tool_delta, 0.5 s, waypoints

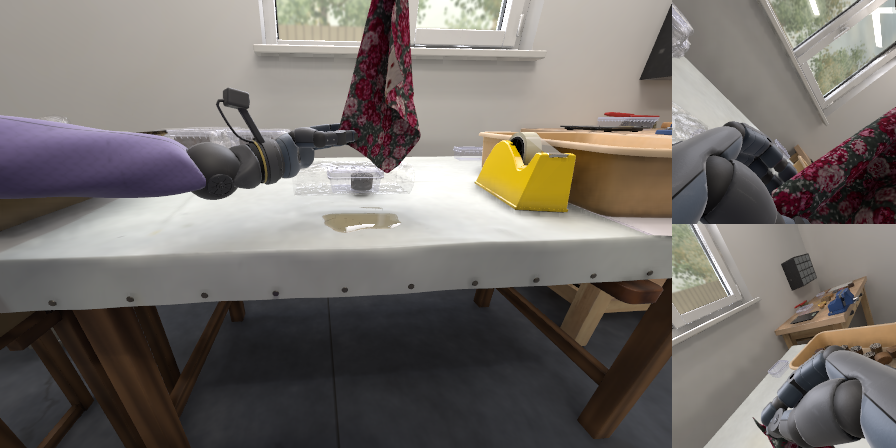R 70 -192 421, -27 43 86, 96 1 30, 0, tips 18 39 106, 26 42 107, 7 42 107. L 18 25 407, 99 -12 -3, -3 1 -100, 29, tips 17 -17 106, 26 -62 107, 7 -62 107. Head -5 23. Camera 909, 0 40 92, 100 0 0

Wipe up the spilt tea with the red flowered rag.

R500500500t504534480i500477483m500486491 L500500500500500500482t500492500i500511500m500511500 E500501
